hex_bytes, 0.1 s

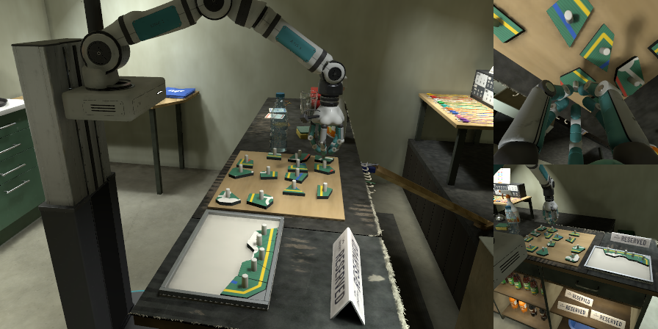R 264 419 1167, 0 100 0, 42 0 91, 24, tips 0 -20 146, 19 -6 146, 12 16 146, -12 16 146, -19 -6 146. Base. Camera 505, 0 38 93, 100 0 0

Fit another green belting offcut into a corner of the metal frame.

7FF805881800800800D8C800800800800800800800800800800800800800800800800800800
